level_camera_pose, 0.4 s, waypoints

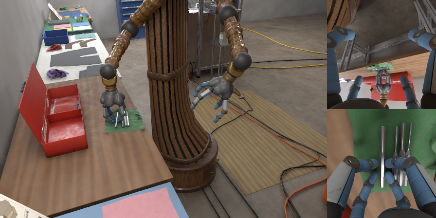R -290 725 1138, 0 100 0, 77 0 -63, 28, tips 0 -24 179, 24 0 179, 0 24 179, -24 0 179. L 191 615 1057, -50 86 10, 45 36 -81, 160, tips 0 89 179, 90 0 179, 0 -90 179, -90 0 179. Base. Camera 1599, -2 51 86, 100 3 0
R428681535500600500577500437028t500500500i500500500m500500500r500500500 L548654514450586510545536419160t500500500i500500500m500500500r500500500 B500500500

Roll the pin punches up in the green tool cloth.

R428683535500600500577500437028m500499500r501500500 L548654514449586510545537419159i501500499r500500499
